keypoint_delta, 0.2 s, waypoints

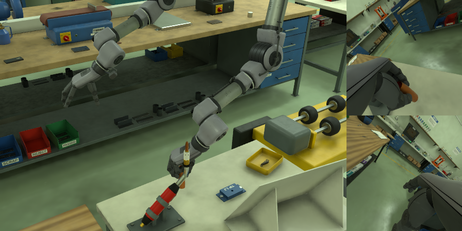R -341 671 1287, -15 99 0, -93 -14 -33, 96, tips 15 -12 123, 26 105 124, 5 106 125, -16 106 122, -40 102 103. L 32 844 1087, 0 100 0, 100 0 -4, 16, tips 15 -30 124, 22 -60 125, 5 -61 125, -11 -40 60, -27 -38 54. Camera 1685, 0 49 87, 100 0 0

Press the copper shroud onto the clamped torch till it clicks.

R500500500 L500499500485500500515500499t503478493i499511496m500510495r500499498l500499498
